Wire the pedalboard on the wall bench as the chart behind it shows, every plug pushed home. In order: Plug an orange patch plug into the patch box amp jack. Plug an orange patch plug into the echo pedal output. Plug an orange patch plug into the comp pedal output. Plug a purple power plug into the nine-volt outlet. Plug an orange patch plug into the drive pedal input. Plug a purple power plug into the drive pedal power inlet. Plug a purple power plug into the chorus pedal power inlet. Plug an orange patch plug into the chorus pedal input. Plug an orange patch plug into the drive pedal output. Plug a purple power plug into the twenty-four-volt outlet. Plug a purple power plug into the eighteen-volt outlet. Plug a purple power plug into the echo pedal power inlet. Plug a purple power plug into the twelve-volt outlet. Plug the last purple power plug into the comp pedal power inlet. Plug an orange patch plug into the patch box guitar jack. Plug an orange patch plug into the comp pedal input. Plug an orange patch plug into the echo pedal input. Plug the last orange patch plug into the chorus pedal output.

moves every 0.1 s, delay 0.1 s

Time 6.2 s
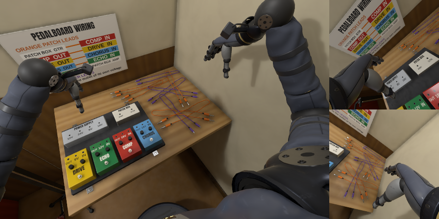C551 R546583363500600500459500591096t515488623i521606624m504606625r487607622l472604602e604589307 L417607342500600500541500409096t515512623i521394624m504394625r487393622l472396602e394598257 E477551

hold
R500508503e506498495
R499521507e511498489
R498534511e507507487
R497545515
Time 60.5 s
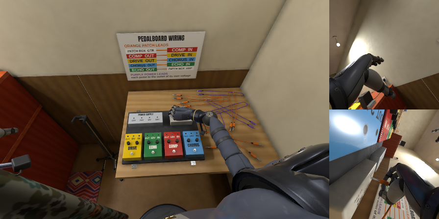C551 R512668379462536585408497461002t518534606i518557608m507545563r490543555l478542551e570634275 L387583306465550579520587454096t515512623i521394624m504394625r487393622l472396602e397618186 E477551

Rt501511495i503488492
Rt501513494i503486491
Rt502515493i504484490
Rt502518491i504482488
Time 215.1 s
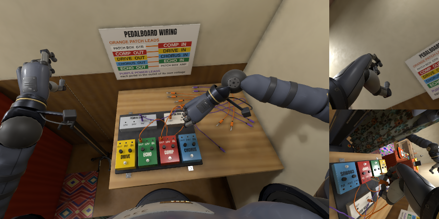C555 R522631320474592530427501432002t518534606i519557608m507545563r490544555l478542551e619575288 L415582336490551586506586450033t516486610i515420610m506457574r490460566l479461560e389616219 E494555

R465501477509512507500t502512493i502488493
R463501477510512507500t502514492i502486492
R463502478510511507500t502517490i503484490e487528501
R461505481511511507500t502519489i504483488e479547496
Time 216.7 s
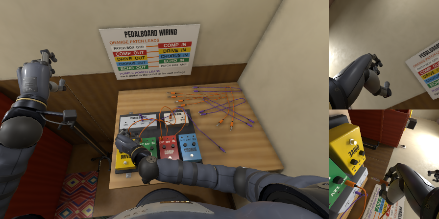C555 R460652316500541591400499500001t518535606i519557608m507545563r490543556l478542551e565633265 L415582336490551586506586450033t516486610i515420610m506457574r490460566l479461560e390617219 E494555

R496532504505504499500
R501520500
R501507500501500500500t502518489i504482488
Rt501514492i503486491m500500499r500501499
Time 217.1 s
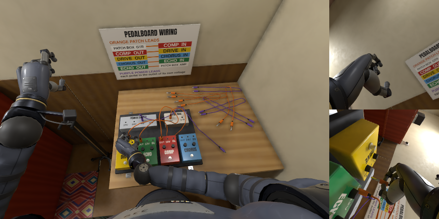C555 R458662318505535593400499506001t518535606i519557608m507545563r490543556l478542551e558635260 L415582336490551586506586450033t516486610i515420610m506457574r490460566l479461560e389616219 E494555

Rt501510495i502490494l500501499
R500501500t501508496i502491495
R501502500
R501504499
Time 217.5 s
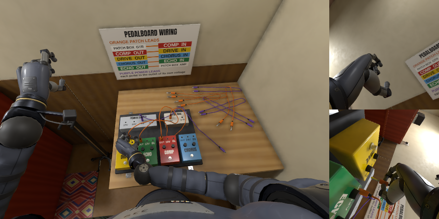C555 R458663318505535594400499506002t519534606i519557608m507545562r490544555l478543550e558635260 L415582336490551586506586450033t516486610i515420610m506457574r490460566l479461560e389616219 E494555

R502506499
R501507499
R501505500
hold
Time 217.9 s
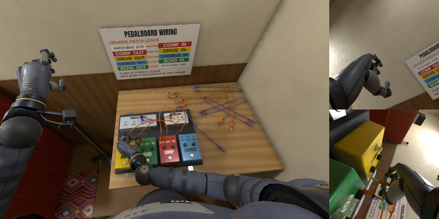C555 R459665317505535594400499506002t519534606i519557608m507545562r490544555l478543550e558635259 L415582336490551586506586450033t516486610i515420610m506457574r490460566l479461560e389616219 E494555

hold
R499500500
hold
R499501500
R500502500
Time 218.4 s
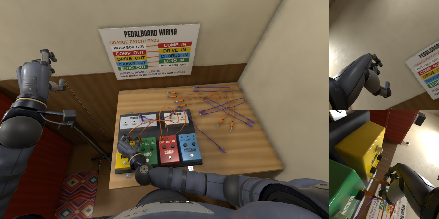C555 R458665317505535594400499506002t519534606i519557608m507545562r490544555l478543550e558635259 L415582336490551586506586450033t516486610i515420610m506457574r490460566l479461560e389616219 E494555

R500503500
R500504500
hold
hold
